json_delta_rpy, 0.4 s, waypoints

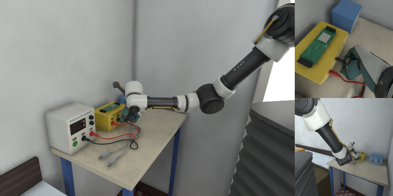R 456 -544 27, 46 -5 -89, -59 -76 -27, 0, tips 17 39 105, 19 57 107, 7 44 69, -9 40 61, -21 39 56. Camera 545 250 442, -24 -91 -33, -97 24 4

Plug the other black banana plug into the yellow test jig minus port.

{"arm": {"position": {"x": 6.3, "y": -4.7, "z": 2.8}, "rotation": {"roll": -0.2, "pitch": -0.4, "yaw": 0.2}, "thumb": {"thumb_x": 2.5, "thumb_y": 16.8, "thumb_z": -10.9}, "index": {"index_x": 3.4, "index_y": -17.5, "index_z": -11.0}, "middle": {"middle_x": 0.0, "middle_y": 0.0, "middle_z": -4.8}, "ring": {"ring_x": -0.9, "ring_y": 0.9, "ring_z": -4.5}, "little": {"little_x": 0.4, "little_y": 0.0, "little_z": -2.5}}}
